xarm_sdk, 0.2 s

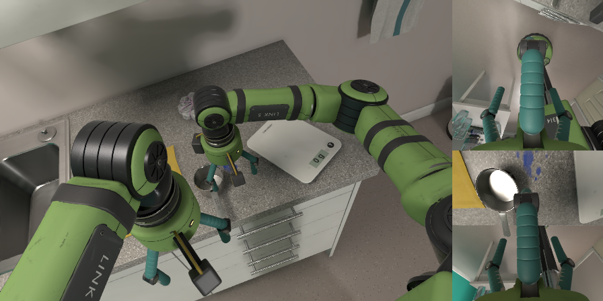R 482 -306 104, -1 0 -100, -20 -98 0, 102. L 406 -75 307, 0 0 -100, 0 -100 0, 102. Camera 223 4 748, 38 -46 -81, -88 -45 -16
right.set_servo_cartesian([482.3, -306.2, 104.2, 179.8, 0.7, -11.3])
right.set_gripper_position(850)
left.set_servo_cartesian([406.1, -74.6, 307.3, 180.0, -0.1, 0.0])
left.set_gripper_position(850)

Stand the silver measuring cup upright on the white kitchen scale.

right.set_servo_cartesian([529.7, -300.1, 93.2, 180.0, 0.0, -13.3])
left.set_servo_cartesian([406.7, -74.7, 307.3, 180.0, 0.0, 0.0])
